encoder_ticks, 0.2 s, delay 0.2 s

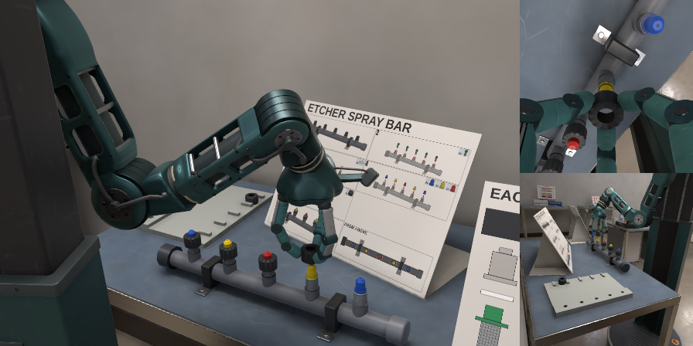R joints 94 12 111 38 -103 126, 119 -371 133, -1 0 -100, -91 42 1, 26, tips 0 -21 152, 18 10 152, -19 11 151. Torso joints 743. Base. Camera -610 -416 556, 92 15 -37, 14 -99 -6
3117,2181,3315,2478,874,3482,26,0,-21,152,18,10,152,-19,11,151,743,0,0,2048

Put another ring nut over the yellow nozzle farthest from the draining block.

3119,2167,3282,2473,909,3452,10,0,-11,148,4,2,146,-7,3,145,743,0,0,2048
